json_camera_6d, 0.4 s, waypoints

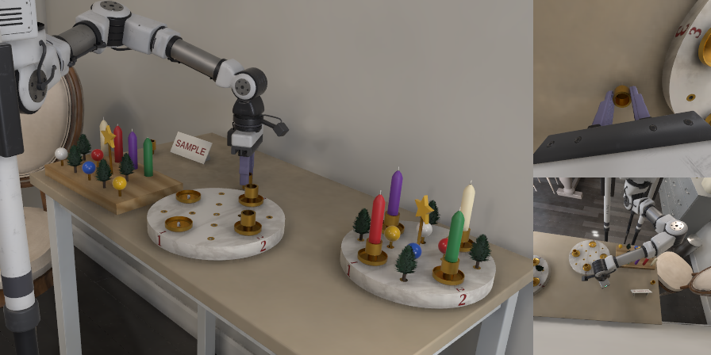R -48 -1 1465, -4 93 37, -23 35 -91, 28. Base. Camera 575, 5 -93 -37
{"arm": {"position": [-0.048, -0.001, 1.465], "rotation": [0.972, 0.122, -0.200, -0.230, 0.349, -0.909], "gripper": 0.028}, "base": [0.000, 0.000, 0.000]}

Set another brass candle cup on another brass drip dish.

{"arm": {"position": [-0.069, -0.021, 1.402], "rotation": [0.997, 0.005, 0.082, 0.074, 0.369, -0.926], "gripper": 0.000}, "base": [0.000, 0.000, 0.000]}
